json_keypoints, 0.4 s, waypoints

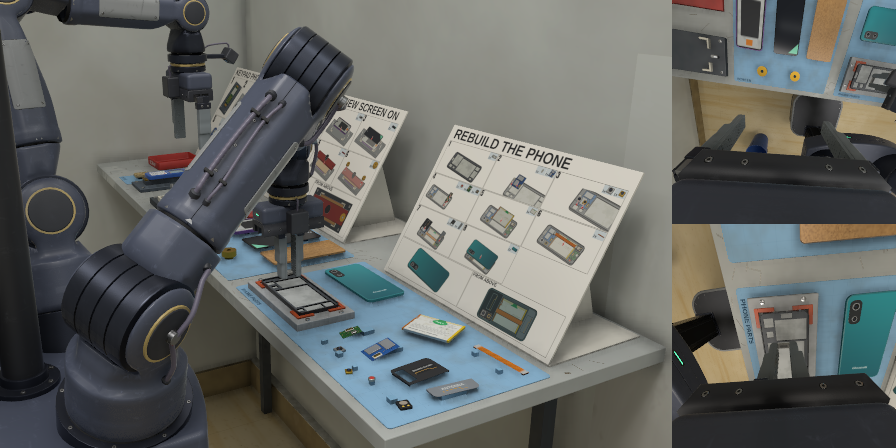R 418 90 49, 0 -1 -100, 100 -5 0, 15. L 356 345 240, 0 0 -100, 0 -100 0, 110. Base. Camera -146 -949 515, 51 80 -31, 85 -53 0
{"right": {"points": [418.0, 90.9, 169.1, 400.3, 91.0, 49.1, 435.4, 89.3, 49.1]}, "left": {"points": [355.8, 345.5, 360.4, 355.6, 280.5, 240.4, 355.6, 410.5, 240.4]}, "base": [0.0, 0.0, 0.000]}

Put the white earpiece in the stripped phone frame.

{"right": {"points": [426.9, 127.7, 155.7, 411.3, 127.8, 35.7, 442.2, 126.1, 35.7]}, "left": {"points": [355.7, 345.9, 360.2, 355.6, 280.9, 240.2, 355.6, 410.9, 240.2]}, "base": [0.1, 0.2, 0.000]}
